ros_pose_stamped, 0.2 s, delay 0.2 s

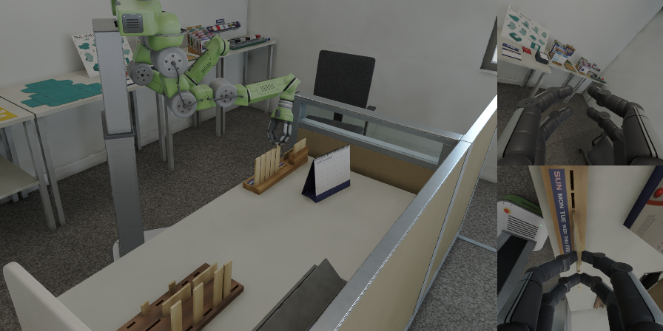R 522 -219 182, -29 -30 -91, 55 -83 10, 0, tips 19 -9 146, 18 7 146, -18 5 146, -18 -5 146. L 422 482 451, 11 98 -15, 82 0 58, 20, tips 19 18 147, 18 -18 147, -18 -18 147, -18 18 147. Base. Camera -148 -1664 939, 31 82 -48, 94 -33 4
right_pose: {position: {x: 0.5221, y: -0.2191, z: 0.1822}, orientation: {x: 0.937, y: 0.274, z: -0.186, w: 0.106}}
right_gripper: {position: 0.0001}
right_thumb: {thumb_x: 0.0188, thumb_y: -0.0088, thumb_z: 0.1459}
right_index: {index_x: 0.0184, index_y: 0.0072, index_z: 0.1463}
right_middle: {middle_x: -0.0184, middle_y: 0.0048, middle_z: 0.1457}
right_ring: {ring_x: -0.0184, ring_y: -0.0052, ring_z: 0.1456}
left_pose: {position: {x: 0.4221, y: 0.4823, z: 0.4509}, orientation: {x: -0.381, y: -0.655, z: -0.596, w: 0.264}}
left_gripper: {position: 0.0199}
left_thumb: {thumb_x: 0.0186, thumb_y: 0.0177, thumb_z: 0.1466}
left_index: {index_x: 0.0184, index_y: -0.0182, index_z: 0.1466}
left_middle: {middle_x: -0.0184, middle_y: -0.0180, middle_z: 0.1469}
left_ring: {ring_x: -0.0184, ring_y: 0.0180, ring_z: 0.1471}
base: {forward: 0.0000, left: 0.0000, turn_left: 0.000}

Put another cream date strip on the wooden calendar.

right_pose: {position: {x: 0.5226, y: -0.2188, z: 0.1733}, orientation: {x: 0.938, y: 0.274, z: -0.186, w: 0.106}}
right_gripper: {position: 0.0000}
right_thumb: {thumb_x: 0.0183, thumb_y: 0.0087, thumb_z: 0.1364}
right_index: {index_x: 0.0194, index_y: -0.0168, index_z: 0.1332}
right_middle: {middle_x: -0.0184, middle_y: -0.0191, middle_z: 0.1317}
right_ring: {ring_x: -0.0184, ring_y: 0.0174, ring_z: 0.1321}
left_pose: {position: {x: 0.4222, y: 0.4823, z: 0.4509}, orientation: {x: -0.381, y: -0.655, z: -0.596, w: 0.264}}
left_gripper: {position: 0.0198}
left_index: {index_x: 0.0184, index_y: -0.0184, index_z: 0.1464}
left_middle: {middle_x: -0.0184, middle_y: -0.0185, middle_z: 0.1473}
left_ring: {ring_x: -0.0184, ring_y: 0.0186, ring_z: 0.1475}
base: {forward: 0.0000, left: -0.0001, turn_left: 0.000}
